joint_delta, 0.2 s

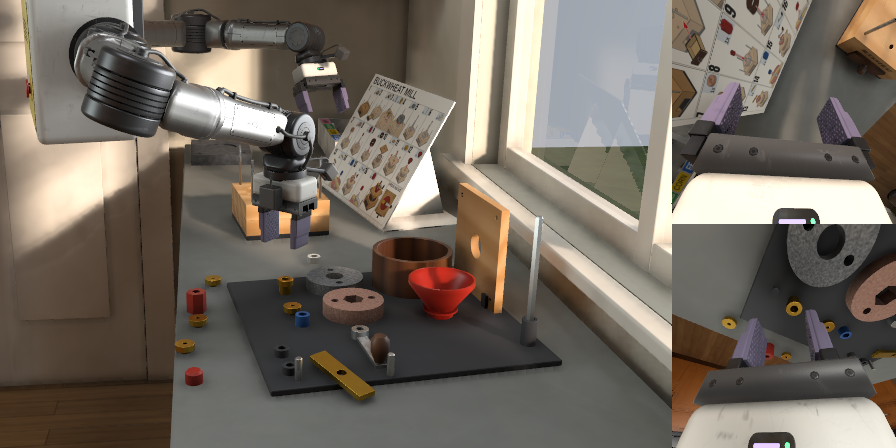R joints 71 99 -92 135 77 -73 2, 276 -445 103, -1 0 -100, 59 -81 0, 50. L joints 84 47 -85 100 98 -65 -24, 562 164 200, 12 -46 -88, -96 -26 0, 94. Torso joints 351. Base. Camera -142 -1784 563, 34 89 -30, 94 -35 2

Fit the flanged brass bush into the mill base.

R503521455478477539489500 L500499500499500500499500 T501 B500500500
